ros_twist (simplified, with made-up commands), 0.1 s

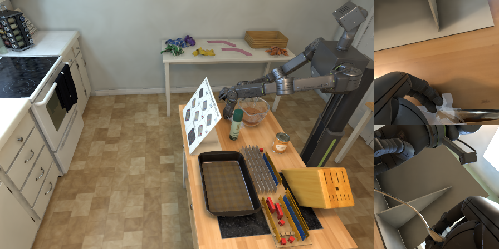R 681 -56 981, 76 26 -60, 36 60 72, 0, tips 15 39 101, 18 44 103, 4 35 99, -8 38 48, -18 37 42. L 613 57 940, -41 -48 -78, -59 -51 62, 44, tips 13 -11 104, 20 -67 105, 5 -68 105, -8 -34 56, -18 -33 50. Base. Camera 827 1337 1894, 4 -76 -64, -100 -8 3

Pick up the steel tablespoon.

right_twist: {linear: {x: 0.000, y: 0.000, z: 0.000}, angular: {x: 0.00, y: 0.00, z: 0.00}}
right_gripper: {position: 0.000}
right_thumb: {thumb_x: 0.000, thumb_y: 0.000, thumb_z: 0.000}
right_index: {index_x: 0.000, index_y: 0.000, index_z: 0.000}
right_middle: {middle_x: 0.000, middle_y: 0.000, middle_z: 0.000}
right_ring: {ring_x: 0.000, ring_y: 0.000, ring_z: 0.000}
right_little: {little_x: 0.000, little_y: 0.000, little_z: 0.000}
left_twist: {linear: {x: 0.000, y: 0.000, z: 0.000}, angular: {x: 0.00, y: 0.00, z: 0.00}}
left_gripper: {position: 0.061}
left_thumb: {thumb_x: 0.000, thumb_y: 0.000, thumb_z: 0.000}
left_index: {index_x: 0.000, index_y: 0.000, index_z: 0.000}
left_middle: {middle_x: 0.000, middle_y: 0.000, middle_z: 0.000}
left_ring: {ring_x: 0.000, ring_y: 0.000, ring_z: 0.000}
left_little: {little_x: 0.000, little_y: 0.000, little_z: 0.000}
cmd_vel: {linear: {x: 0.000, y: 0.000}, angular: {z: 0.00}}
